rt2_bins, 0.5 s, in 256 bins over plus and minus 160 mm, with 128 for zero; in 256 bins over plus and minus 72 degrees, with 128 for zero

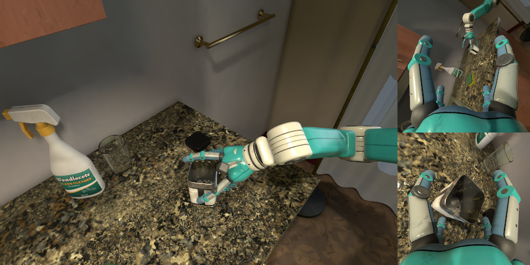R 433 -435 89, 77 -15 -62, -18 -98 1, 123, tips 0 -69 124, 69 0 124, 0 68 123, -68 0 123. L 434 89 238, -13 -99 -7, -96 14 -24, 126, tips 0 73 123, 73 0 123, 0 -73 123, -73 0 123. Camera 426 -99 540, 4 -74 -68, -100 0 -6

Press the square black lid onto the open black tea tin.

0 117 96 161 135 141 119 43 128 134 130 118 128 131 128 116 130 140 128 131 128 128 128 128 128 128 0 128 128 128 128 128 128 128 128 128 128 128 128
